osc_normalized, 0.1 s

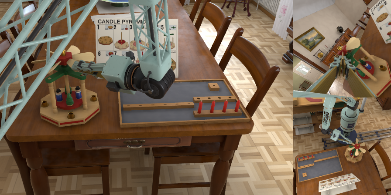R 621 -221 1008, 60 78 -17, 35 -45 -82, 1. Base. Camera -358 -345 1544, 82 -11 -57, -11 -99 4

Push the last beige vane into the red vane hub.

[0.000, 0.000, 0.000, -0.004, 0.002, -0.001, 0.73, 0.000, 0.000, 0.000]
